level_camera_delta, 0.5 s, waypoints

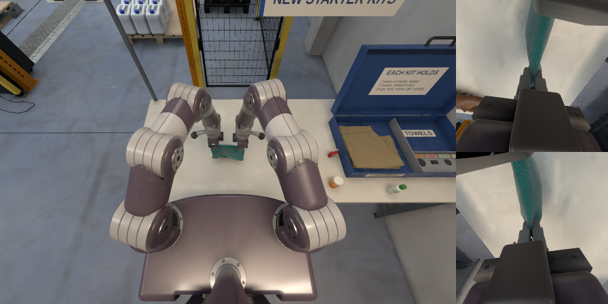R 68 833 464, 0 100 -1, -1 1 100, 9. L -67 823 466, 0 100 2, 0 2 -100, 12. Base. Head 0 62. Camera 1764, 0 89 46, 100 0 0

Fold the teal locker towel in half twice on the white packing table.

R501514457505500499496 L500512457505500500495 B500500500
